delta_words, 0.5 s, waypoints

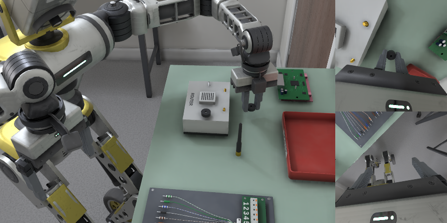R -223 512 440, 0 100 0, -56 0 -83, 110. L 183 685 789, 0 100 0, 98 0 19, 23. Base. Camera 725, -5 66 75, 100 7 0

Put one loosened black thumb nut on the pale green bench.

L right 1 down 24 cw 14 close 6 B500500500
